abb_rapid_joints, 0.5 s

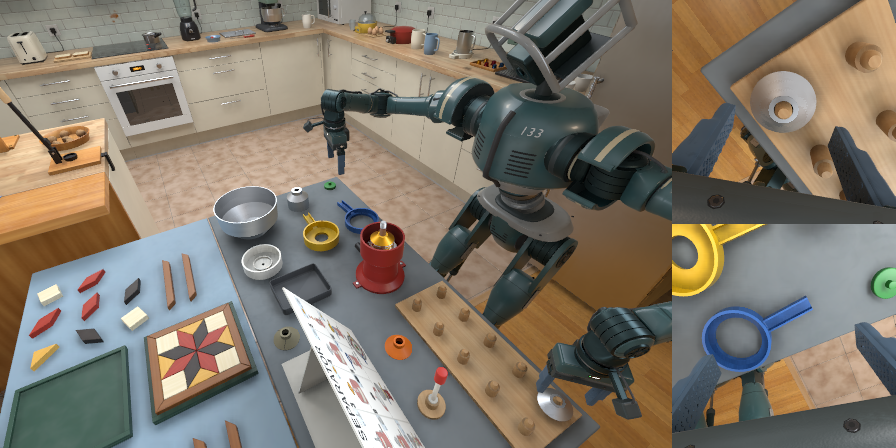R joints 47 71 -31 108 83 -110 40, 400 -402 212, 1 0 -100, -20 -98 0, 110. L joints 84 90 -101 113 -96 74 -112, 344 440 85, 1 -1 -100, 71 -71 2, 77. Torso joints 365. Base. Camera 863 500 779, -35 -69 -64, -88 48 -4
T_ROB_R: MoveAbsJ [47.3,71.4,-31.4,107.9,82.6,-110.0,39.9], vmax, fine, tool0;
T_ROB_R: g_MoveTo 110.0;
T_ROB_L: MoveAbsJ [84.4,90.1,-100.9,112.7,-96.4,73.9,-111.6], vmax, fine, tool0;
T_ROB_L: g_MoveTo 76.9;
Set_torso [364.8];
Set_base [0.0,0.0,0.0];

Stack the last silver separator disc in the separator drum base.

T_ROB_L: MoveAbsJ [82.4,89.0,-102.1,111.8,-97.5,70.9,-111.1], vmax, fine, tool0;
Set_base [-0.2,0.0,0.0];
